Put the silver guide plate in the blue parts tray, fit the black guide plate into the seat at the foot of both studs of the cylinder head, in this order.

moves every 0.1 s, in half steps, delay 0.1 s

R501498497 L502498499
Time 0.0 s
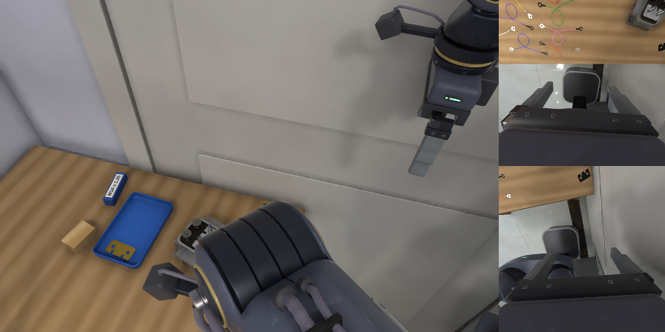C549 R558593342500600500537500593110e629535307 L501616277500600500537500593110e541539212

hold
Re504504511
hold
Re507504517
hold
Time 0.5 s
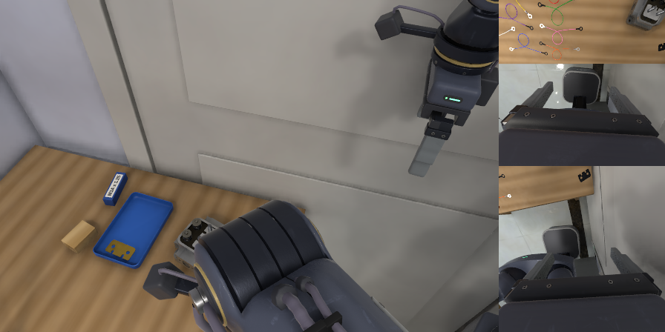C549 R558593341500600500537500593110e629535309 L501616277500600500537500593110e541539212

Re507504517
L501500497
hold
hold
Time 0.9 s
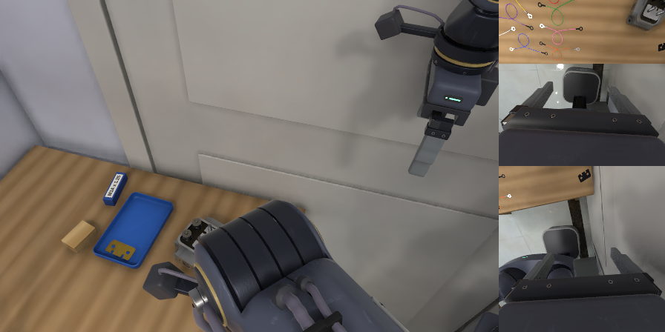C549 R558593341500600500537500593110e631536312 L501616277500600500537500593110e541539212

hold
R487508498501500502460
R469518499501500502460
R441532501503502505460
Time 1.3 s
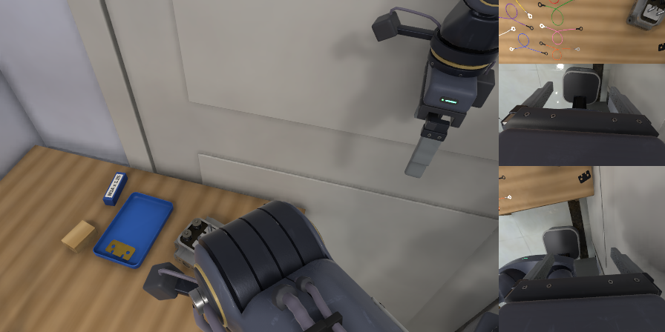C549 R556595341500600500537500593110e630536312 L501616277500600500537500593110e541539212

R416544502504504511500
R402552501507506517500
R397554501508506518469
R400552501508506518500
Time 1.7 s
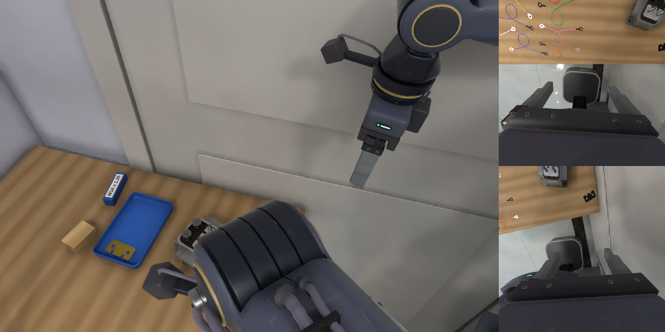C549 R538605342492600504540500592077e620537321 L500616277500600500537500593110e541539212

R397554501509506520500
R395554502509506520500
R398552502509506520500
R396554503509506520500
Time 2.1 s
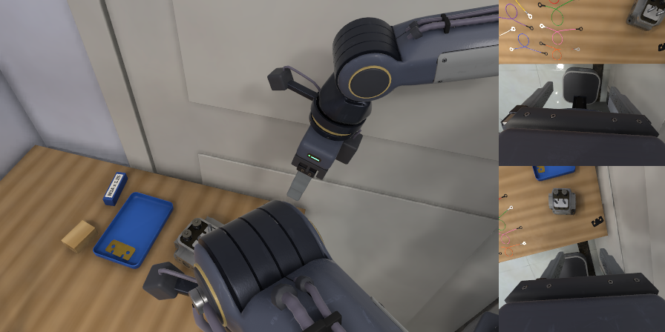C549 R516616343480597510544500590068e606540330 L501616277500600500537500593110e541539212

R398554502508506518500
R398556502510508517500
R402556502511508519500
R405564503511506519500
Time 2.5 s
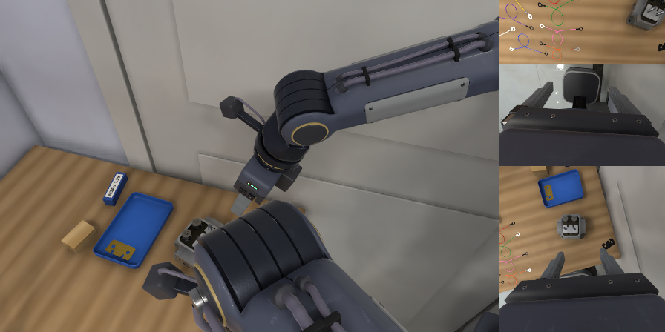C549 R495629344469593517549500587068e589546335 L501616277500600500537500593110e541539212

R413570505510506517500
R427580505509506516500
R444582502508504514500
R468570500
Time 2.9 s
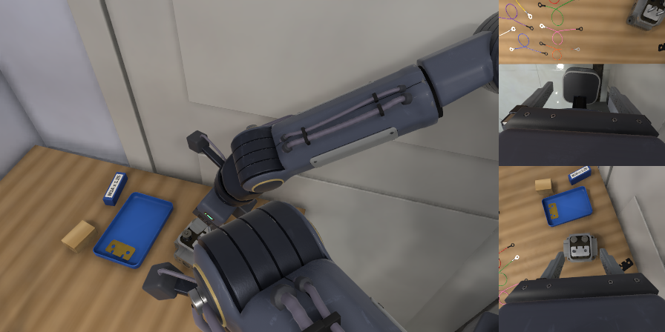C549 R477645345460588525553500585068e571554335 L501616277500600500537500593110e541539212

R488544500
R498520501
R503506501
R502500499501500502500
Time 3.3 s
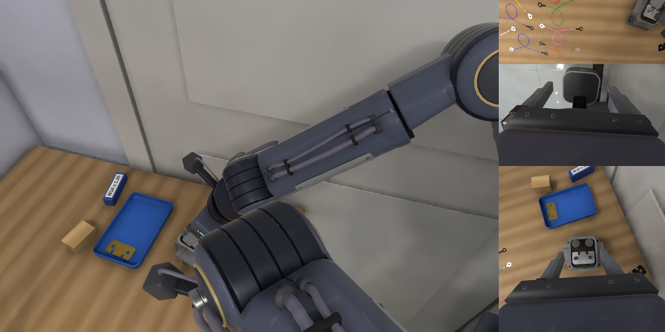C549 R474653345458587526553500585068e564558334 L501616277500600500537500593110e541539212

R502498499
hold
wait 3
R503496498
hold
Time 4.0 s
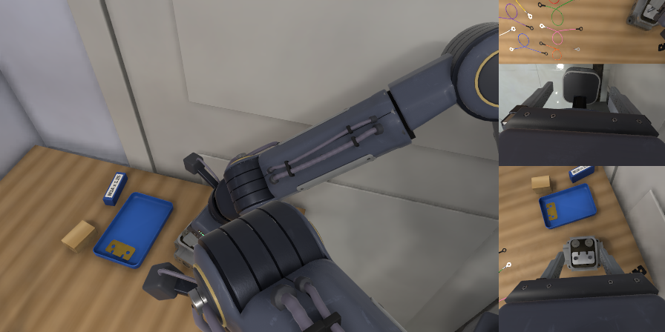C549 R474653345457587526553500585068e564558333 L501616277500600500537500593110e541539212

hold
hold
R500512500500502500500
R501528502
R502540499500502500500
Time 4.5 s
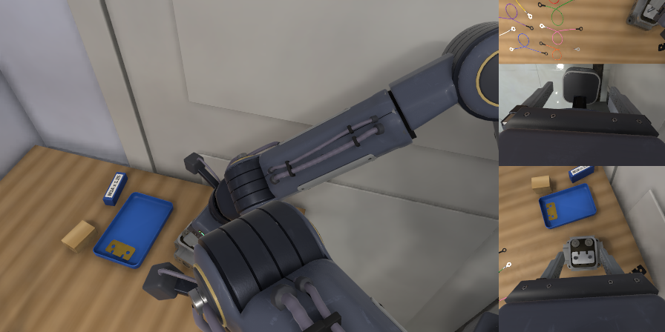C549 R474654345457587526553500585068e564558333 L501616277500600500537500593110e541539212

R502542499e478522501
R501532497e483518503
R502522499
hold
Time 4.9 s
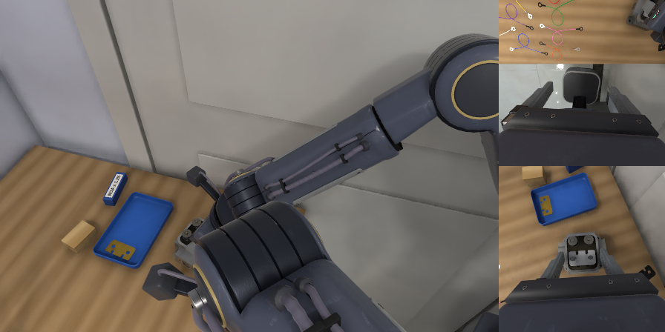C549 R474663345458587527554500584068e560562333 L501616277500600500537500593110e541539212

hold
hold
R502498499500500500479
hold
hold
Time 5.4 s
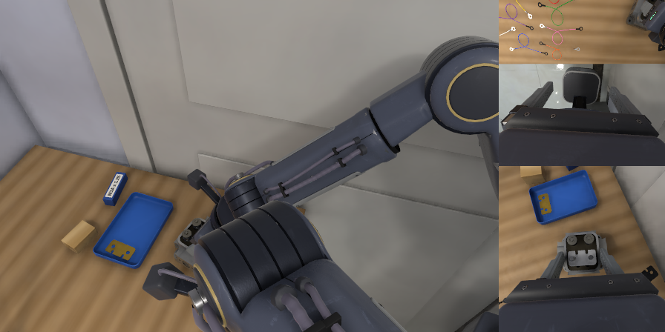C549 R474664345458587527554500584068e559562333 L501616277500600500537500593110e541539212

hold
hold
hold
R501498497500500500492
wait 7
R501488497
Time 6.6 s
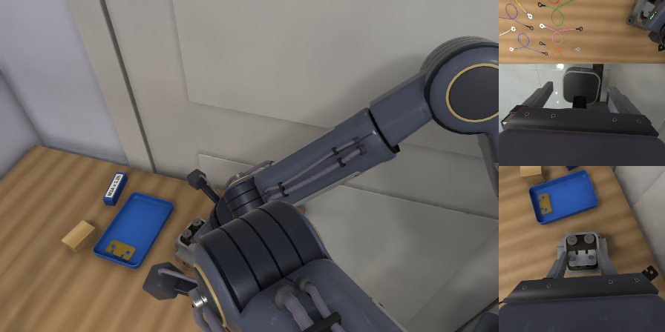C549 R474664345458587527554500584054e559562333 L501616277500600500537500593110e541539212

R501476497
R501468497
R501464497
R500458500
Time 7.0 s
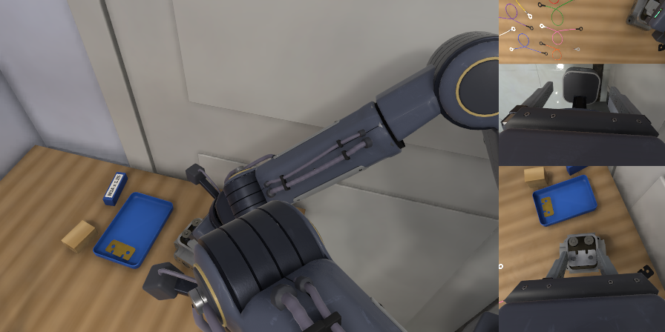C549 R474659345458587527554500584054e561561333 L501616277500600500537500593110e541539212

R495454503500498500500
R470452517501488502500
R445456529502478503500
R422472542502468503500
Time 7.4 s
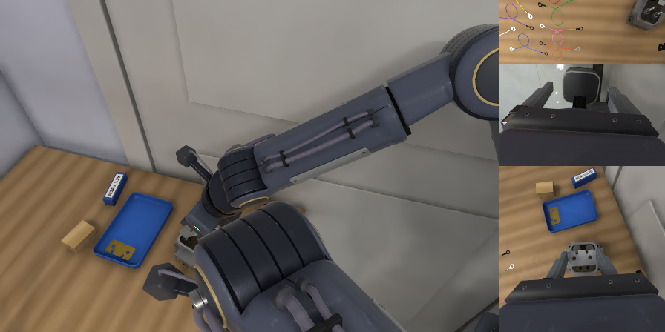C549 R470650347456586525549500587054e564559335 L501616277500600500537500593110e541539212

R410486548502464503500
R405498551503462505500
R408504549503462505500
R417526544503462505500
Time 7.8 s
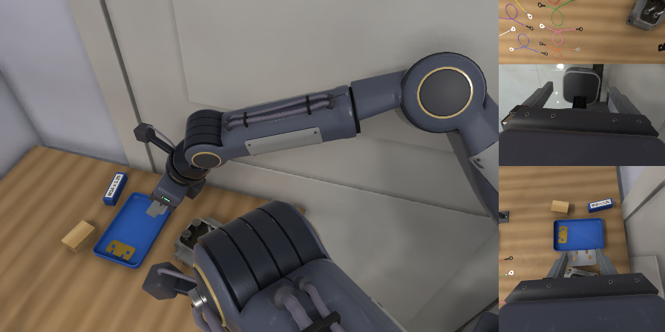C549 R451647357449585513525500597054e558574343 L500616277500600500537500593110e541539212

R433554536501464506500
R456580520501466506500
R479590507501468506500
R495572498502480503500
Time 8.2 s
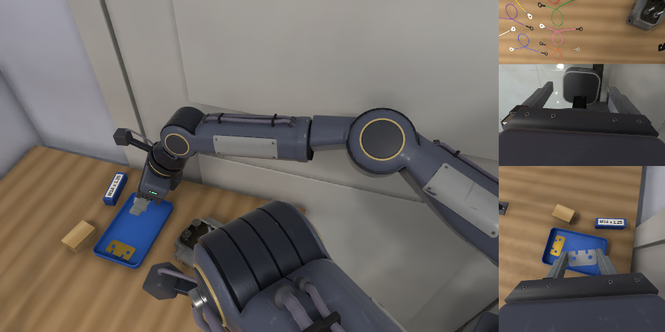C549 R438660364445584499499501600054e547598345 L500616277500600500537500593110e541539212

R501548497
R501522497
hold
R502500496
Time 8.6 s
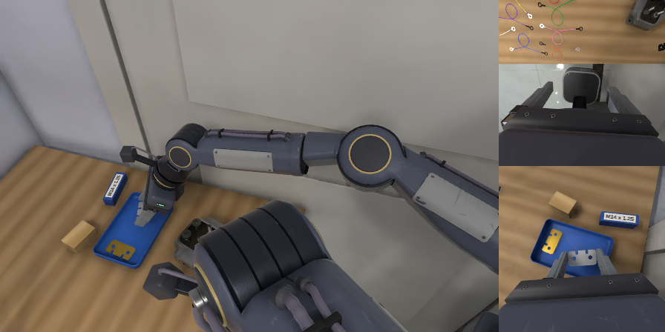C549 R438669364444583496493500600054e545607346 L501616277500600500537500593110e541539212

hold
hold
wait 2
R502506499
R502516499
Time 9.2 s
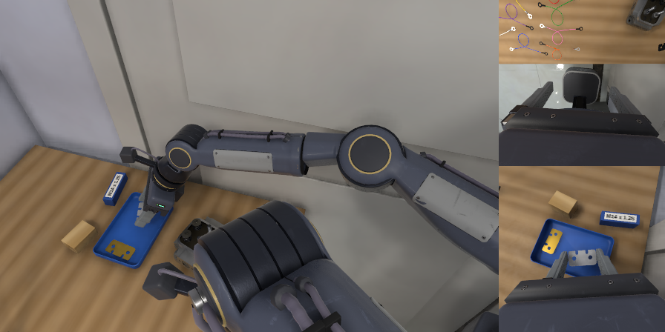C549 R438670364444583496493500600054e545607346 L501616277500600500537500593110e541539212

R502524499
R502526499
R501522497
R501514497500500500510
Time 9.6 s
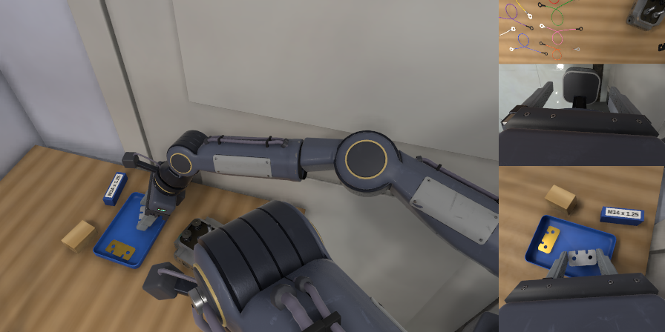C549 R438674364444583496493500600054e544610345 L501616277500600500537500593110e541539212

R503504498500500500509
hold
hold
hold
